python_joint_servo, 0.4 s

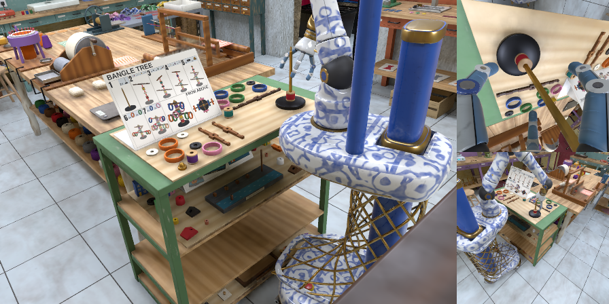R joints 36 28 -29 108 42 66 -136, 355 -291 1004, 29 34 -90, 60 67 44, 126, tips 0 -70 147, 62 36 147, -62 36 147. Torso joints 577. Base. Camera -343 1122 1560, 52 -68 -51, -82 -57 -7
arm.servo_j([0.626, 0.494, -0.513, 1.888, 0.732, 1.147, -2.378])
arm.gripper.move(0.126)
arm.move_thumb(0.000, -0.070, 0.147)
arm.move_index(0.062, 0.036, 0.147)
arm.move_middle(-0.062, 0.036, 0.147)
torso.move(0.577)
base.move(0.000, 0.000, 0.000)

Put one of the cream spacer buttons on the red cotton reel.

arm.servo_j([0.411, 0.273, -0.558, 1.895, 0.566, 1.189, -1.892])
arm.gripper.move(0.098)
arm.move_thumb(0.000, -0.061, 0.147)
arm.move_index(0.048, 0.027, 0.147)
arm.move_middle(-0.046, 0.026, 0.147)
